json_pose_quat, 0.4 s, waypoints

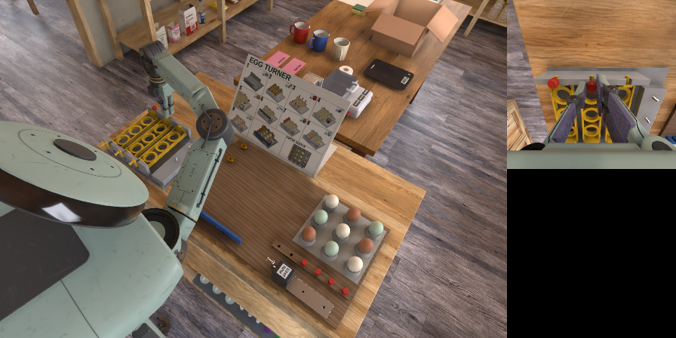R 572 499 96, 0 0 -100, 21 -98 0, 16. Base. Camera 144 -388 985, 44 41 -80, 73 -68 4
{"arm": {"position": [0.572, 0.499, 0.096], "rotation": [0.001, 0.994, 0.106, 0.000], "gripper": 0.016}, "base": [0.000, 0.000, 0.000]}

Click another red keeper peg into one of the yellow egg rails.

{"arm": {"position": [0.572, 0.500, 0.086], "gripper": 0.000}}
